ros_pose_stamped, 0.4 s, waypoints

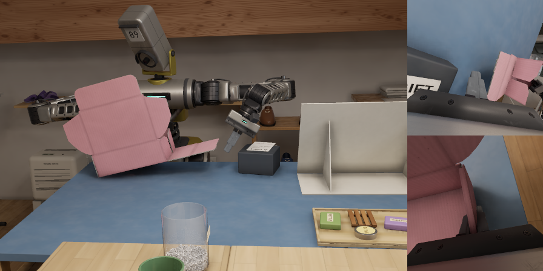R 457 -115 29, 49 22 -84, 2 -97 -24, 9. L 447 322 84, 22 -51 -83, 2 -85 53, 0. Base. Camera 2056 504 537, -96 -16 -24, -15 99 -4
right_pose: {position: {x: 0.4574, y: -0.1145, z: 0.0293}, orientation: {x: -0.960, y: 0.019, z: -0.253, w: 0.118}}
right_gripper: {position: 0.0090}
left_pose: {position: {x: 0.4472, y: 0.3216, z: 0.0840}, orientation: {x: 0.956, y: 0.039, z: 0.104, w: 0.273}}
left_gripper: {position: 0.0000}
base: {forward: 0.0000, left: 0.0000, turn_left: 0.000}

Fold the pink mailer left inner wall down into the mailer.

right_pose: {position: {x: 0.4575, y: -0.1122, z: 0.0298}, orientation: {x: -0.963, y: 0.011, z: -0.253, w: 0.093}}
right_gripper: {position: 0.0000}
left_pose: {position: {x: 0.4487, y: 0.2857, z: 0.0891}, orientation: {x: 0.948, y: 0.050, z: 0.112, w: 0.294}}
base: {forward: -0.0001, left: 0.0002, turn_left: 0.000}
